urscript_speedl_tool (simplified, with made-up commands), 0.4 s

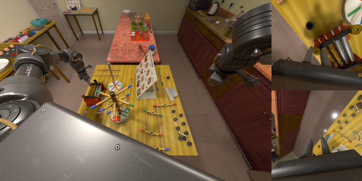R 392 337 304, 42 86 28, -60 49 -63, 26. L -442 644 560, 0 100 0, 70 0 -72, 25. Base. Head 22 54. Camera 757, 0 81 59, 100 0 0

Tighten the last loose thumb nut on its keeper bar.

right: speedl(in_tool([0.000, 0.000, 0.000, 0.00, 0.00, 0.00]), a=5)
right: rq_move(195)
left: speedl(in_tool([0.001, 0.002, -0.001, -0.01, 0.00, -2.05]), a=5)
left: rq_move(163)
set_base([0.000, 0.000, 0.000])
set_head([0.00, 0.00])
